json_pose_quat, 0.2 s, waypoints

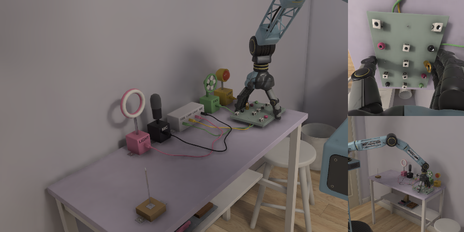R 697 -560 31, 2 3 -100, 100 1 2, 151, tips 0 -88 177, 30 86 179, 0 86 179, -30 86 179. Camera 45 647 625, 63 -66 -40, -75 -66 -9
{"arm": {"position": [0.697, -0.560, 0.031], "rotation": [0.005, -0.702, -0.712, -0.019], "gripper": 0.151, "thumb": [0.000, -0.088, 0.177], "index": [0.030, 0.086, 0.179], "middle": [0.000, 0.086, 0.179], "ring": [-0.030, 0.086, 0.179]}}

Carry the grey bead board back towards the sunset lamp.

{"arm": {"position": [0.697, -0.560, 0.026], "rotation": [0.002, -0.702, -0.712, -0.019], "gripper": 0.136, "thumb": [0.000, -0.065, 0.183], "index": [0.030, 0.078, 0.181], "middle": [0.000, 0.074, 0.182], "ring": [-0.030, 0.075, 0.182]}}
